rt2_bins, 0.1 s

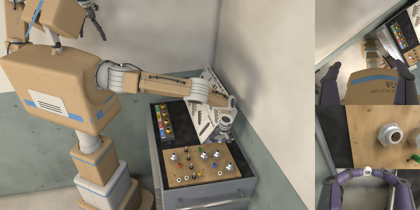R 278 -662 36, 15 8 -99, -49 87 0, 16, tips 0 -17 129, 0 16 130. L 296 60 535, 0 0 -100, 0 -100 0, 126, tips 0 75 146, 0 -74 147. Base. Camera -552 -729 941, 69 36 -63, 42 -91 -6

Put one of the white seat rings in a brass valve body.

0 122 136 136 129 128 128 230 128 128 128 128 128 128 128 128 128 128 128 128 0 128 128 128 128 128 128 128 128 128
